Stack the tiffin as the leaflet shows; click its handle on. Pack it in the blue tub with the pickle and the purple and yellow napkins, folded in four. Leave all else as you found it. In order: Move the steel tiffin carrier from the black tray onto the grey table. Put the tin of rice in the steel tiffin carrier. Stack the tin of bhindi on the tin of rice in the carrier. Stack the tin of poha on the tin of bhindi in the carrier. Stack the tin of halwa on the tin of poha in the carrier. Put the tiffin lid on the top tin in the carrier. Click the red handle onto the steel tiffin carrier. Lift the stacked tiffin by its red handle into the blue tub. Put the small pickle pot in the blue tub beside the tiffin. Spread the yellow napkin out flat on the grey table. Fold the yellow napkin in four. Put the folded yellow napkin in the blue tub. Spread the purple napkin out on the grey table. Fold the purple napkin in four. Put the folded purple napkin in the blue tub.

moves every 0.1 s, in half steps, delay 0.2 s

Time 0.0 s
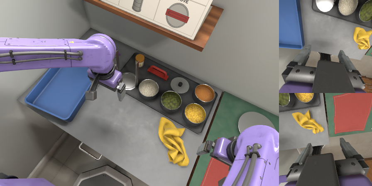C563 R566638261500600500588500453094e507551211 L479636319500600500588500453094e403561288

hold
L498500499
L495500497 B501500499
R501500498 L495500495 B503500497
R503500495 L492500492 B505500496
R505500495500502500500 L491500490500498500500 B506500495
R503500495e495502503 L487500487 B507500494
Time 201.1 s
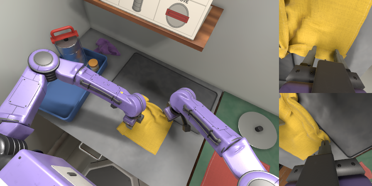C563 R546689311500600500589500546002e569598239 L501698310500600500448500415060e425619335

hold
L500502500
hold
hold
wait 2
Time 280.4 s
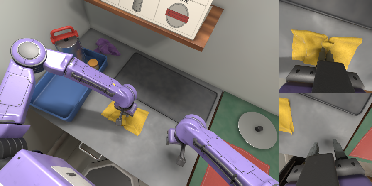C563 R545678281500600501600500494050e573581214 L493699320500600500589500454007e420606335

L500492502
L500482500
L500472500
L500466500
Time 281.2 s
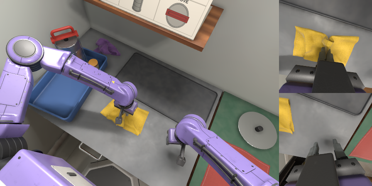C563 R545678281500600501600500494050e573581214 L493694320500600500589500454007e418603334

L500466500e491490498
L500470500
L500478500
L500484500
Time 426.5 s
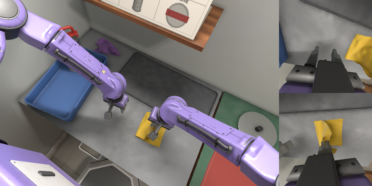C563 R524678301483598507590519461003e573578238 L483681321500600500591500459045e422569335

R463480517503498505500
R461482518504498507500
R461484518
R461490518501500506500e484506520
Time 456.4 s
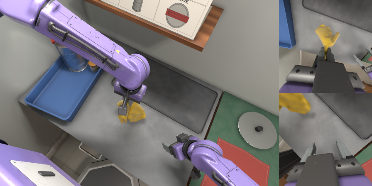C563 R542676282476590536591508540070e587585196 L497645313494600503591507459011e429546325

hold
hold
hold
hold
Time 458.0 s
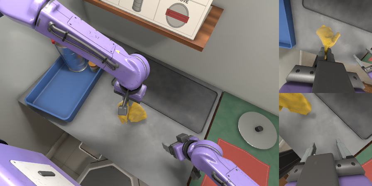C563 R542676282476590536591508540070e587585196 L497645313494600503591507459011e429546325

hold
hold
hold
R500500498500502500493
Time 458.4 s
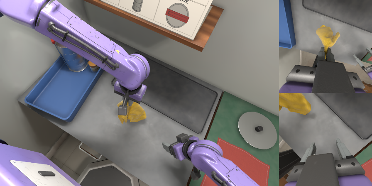C563 R542676282476590536591508540070e587585196 L497645313494600503591507459011e429546325

R503500497496504501500 L509500502
R509500494492510502493 L519500502500500498500
R516500490488516501500 L534500504
R521502487484524502493e500498498 L545500506499500496500
R525502484480526503500e500496500 L551500506499500496500
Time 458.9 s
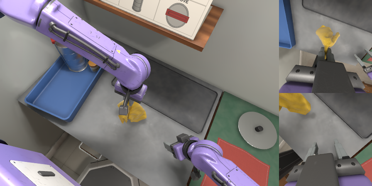C563 R542676282476590536592508539056e587585196 L497645313494600503591507459011e430547325

R525502484478528503496e500496502 L553500506499500494500
R525502484478528501500 L553500506499500494500
R525502484478528501500 L553498506497500495500
R524500482478528501500 L553500506497500495500
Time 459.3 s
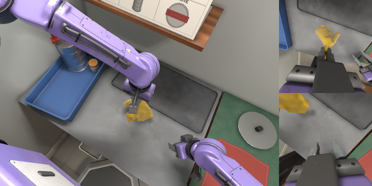C563 R546676279480593529596513524045e587584196 L506645314496600502591505458011e435549324

R526500481478528503500 L555502505
R524500482480528503500 L552510502499500494500e533526498
R525502484480528503500 L547518499499500494500
R521500487482524502500 L542528496498500492500
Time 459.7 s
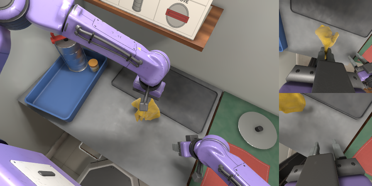C563 R551676276483596520598516506045e587582197 L514645316498600500591502458011e441552323

R516500490486520501500 L540534495498500492500
L537538491498500492500
L532538488496500493500
R501500498498502500500 L522538480496500493500
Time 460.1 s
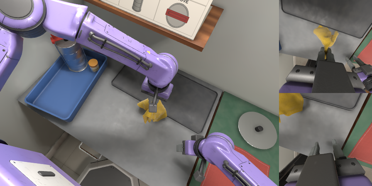C563 R554677274484598513598518490045e587581198 L522649315502600499591498458011e446557323

L509538475496500491500
L499538469496500491500e499518506
L494538466496500491500e496516507
L490538465496500491500e496514507
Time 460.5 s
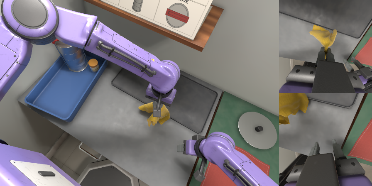C563 R555677273484598511598518487045e587581199 L526655312506600497591494458011e450561322

L488536466496500491500e496512507
L481532465495500489500e488504509
L475528465495500489500e484500510
L467522467495500487500e476496512
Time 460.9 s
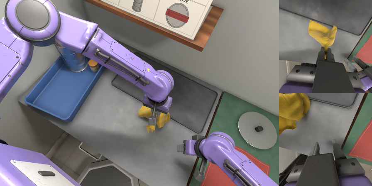C563 R555677273484598511598518487045e587581198 L525662307511599495590488458011e449563324

L463520468493500487500e476496512
L462518472493500489500e474496512
L461516476493500489500e472494513
L457516485495500489500e465496517
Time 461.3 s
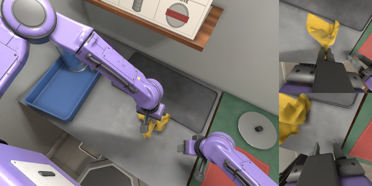C563 R555677273484598511598518487045e587581198 L521666301518598492589481459011e446563325

L455514494495500489500
L465510498
L482504500497500497500
hold
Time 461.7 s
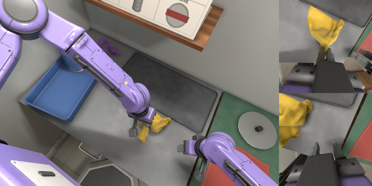C563 R555677273484598511598518487045e587581199 L514669298524596490588474460011e440562328

hold
hold
hold
L496500501
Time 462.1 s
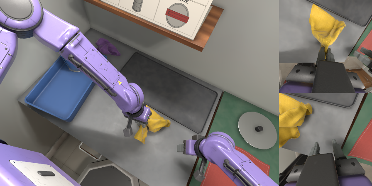C563 R555677273484598511598518487045e587581199 L512669298526596488587472460011e438562329

L484504500499500496500
L469508501496500493500
L459512502496500491500
L454514505493500489500
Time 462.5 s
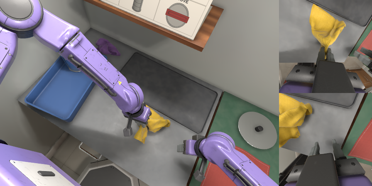C563 R555677273484598511598518487045e587581199 L511669299526596488587472460011e438562329

L453518511496500491500
L454520515496500493500e451516518
L457522518497500495500
L457522518497500495500
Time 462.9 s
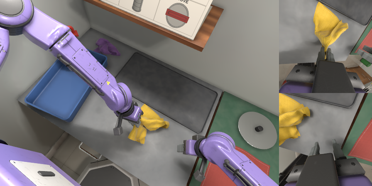C563 R555677273484598511598518487045e587581199 L504672299531594486585465461011e431562331

L457522518497500495500
L457524518497500495500
L460526520497500495500
L462530521
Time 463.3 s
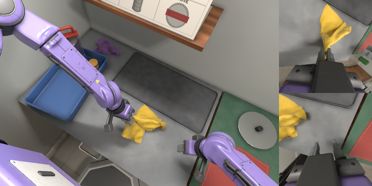C563 R555677273484598511598518487045e587581199 L497675302535592484584462461011e423565334

L466532520499498496500
L468534520499498496500
L468536520499500496500
L466536520499500496500
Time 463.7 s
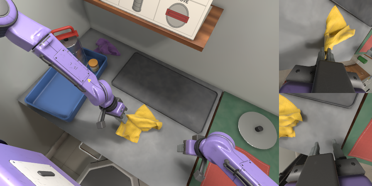C563 R555677273484598511598518487045e587581199 L491680306537591483583459462011e417568335

L468538520
L470540520500500498500
L474542519
L475542516
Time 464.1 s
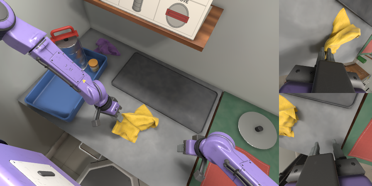C563 R555677273484598511598518487045e587581199 L485686309539590482582457462011e412572336

L479536513
L482528510
L489516507
hold
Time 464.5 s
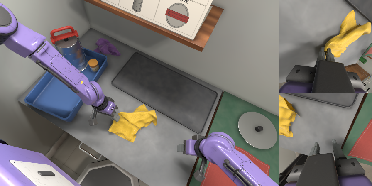C563 R555677273484598511598518487045e587581199 L481692312539590482582457462011e410576336

hold
hold
hold
L500498500500500500518
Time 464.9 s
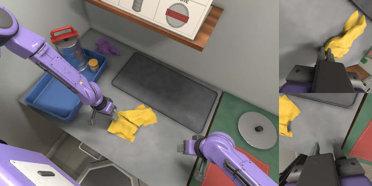C563 R555677273484598511598518487045e587581199 L480695313539590482582457462011e410578336

hold
L498496500
L498494500
L495486503
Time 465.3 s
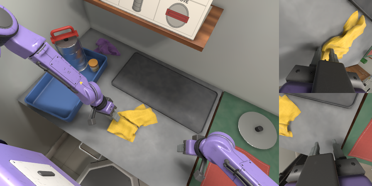C563 R555677273484598511598518487045e587581199 L480695313540590482582457462029e410577336

L491476504
L487462505
L485454506
L488452503500500502500
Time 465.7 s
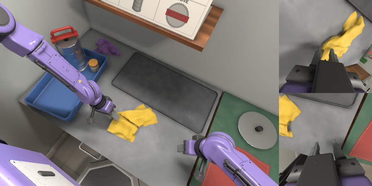C563 R555677273484598511598518487045e587581199 L479692313540590482582457462029e410575336

L495456495501500506516
L512468481506500515500
L527480469509500522500
L541488457512500526500
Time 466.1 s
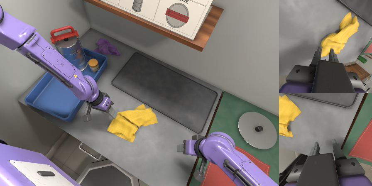C563 R555677273484598511598518487045e587581199 L477684313538591483583458462029e408567335

L547490456513502528500
L547490454513502530500
L543490455513502530500
L537490458512500526500e598482464
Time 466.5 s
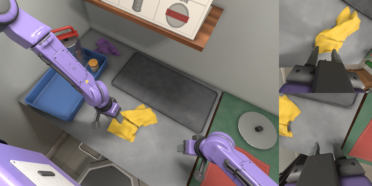C563 R555677273484598511598517487045e587581199 L483682307524596489587473460045e420563334

L530492464511500520500e578490467
L521494476507500513500
hold
hold
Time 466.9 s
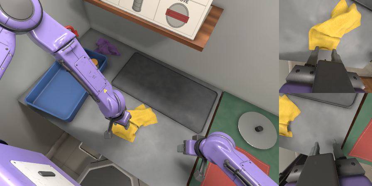C563 R555677273484598511598518487045e587581199 L490681300510599495590489458045e438560328

hold
hold
hold
L502502500500510502494
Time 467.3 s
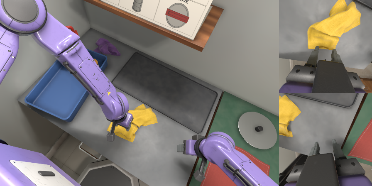C563 R555677273484598511598518487045e587581199 L490680299508600496590491458045e441559326

L504504499502520501500
L506506499502532501500
L507506496504540501500
L507506496505546503500e507516502
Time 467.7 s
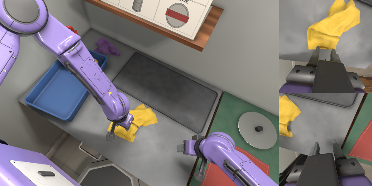C563 R555677273484598511598518487045e587581199 L491681299507600496587492452039e441560326

L509506496505548503500
L509508496505548503500
L507508496505548503500
L509508496505548503500
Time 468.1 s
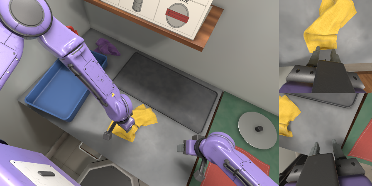C563 R555677273484598511598518487045e587581199 L492682299505600497572494431039e443562327

L509508496505548503500e510516500
L509508496505548503500e510518500
L509508496505548503500e508516500
L510508498505548503500
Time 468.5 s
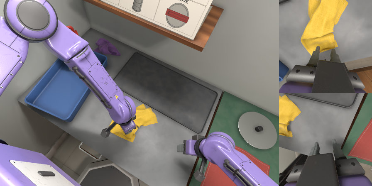C563 R555677273484598511598518487045e587581199 L494683298503600499551497414039e445564326

L510506498505548503500
L509506496505548503500
L509508496505548503500
L509512496505548503500e512516497
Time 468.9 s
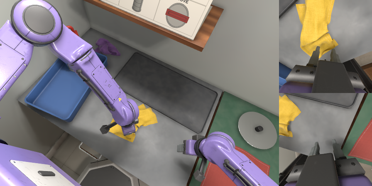C563 R555677273484598511598518487045e587581199 L495685298501600501525501403039e447567326

L509514496504548501500e512520497
L507516496504548501500e508524500
L508518498504548499500
L507520496502548500500
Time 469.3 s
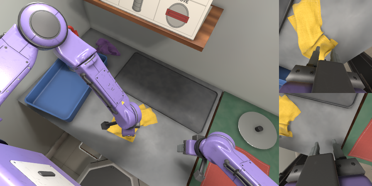C563 R555677273484598511598518487045e587581199 L497686297500600503498503400039e449569325

L509520496502548500500
L507522494502544500500
L507524496502536500500
L504528499501524498500
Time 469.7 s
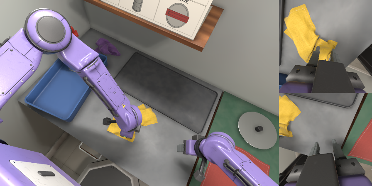C563 R555677273484598511598517487045e587581199 L498690296501600505470505405039e450572325

L502530500
L500528500
L500524500e504520499
L500516500e499518502
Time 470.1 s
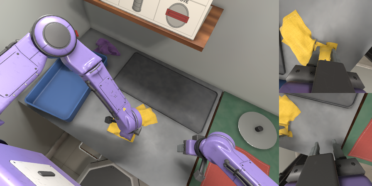C563 R555677273484598511598518487045e587581199 L499694296503600505458506410039e452576324

hold
L500502500
hold
hold
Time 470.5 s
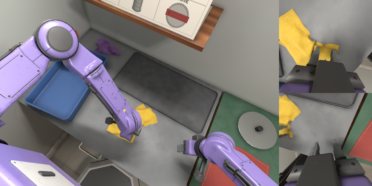C563 R555677273484598511598518487045e587581198 L499697296503600505458506410039e452579325

hold
L500502500
L500504500
hold
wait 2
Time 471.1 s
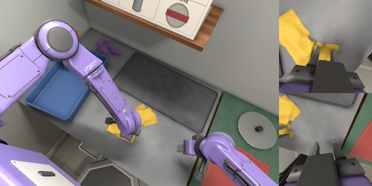C563 R555677273484598511598518487045e587581198 L499697296503600505458506410039e452579325

L500502500
hold
hold
L500502500
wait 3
